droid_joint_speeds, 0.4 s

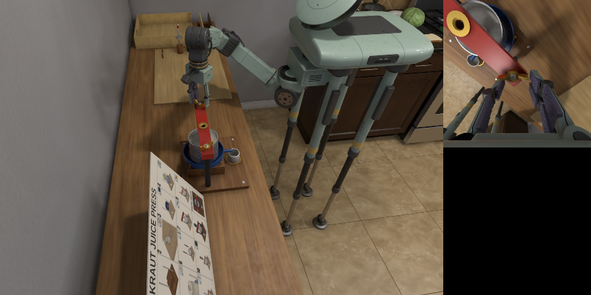R joints 33 120 -64 88 -59 114 23, 645 148 236, 1 0 -100, 71 -70 1, 47. Torso joints 611. Base. Camera 709 1066 907, -11 -69 -71, -99 15 1

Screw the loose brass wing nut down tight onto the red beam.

[-0.11, -0.04, -0.01, -0.06, -0.06, 0.03, -0.32, 0.60, 0.000, 0.000, 0.000, 0.000]
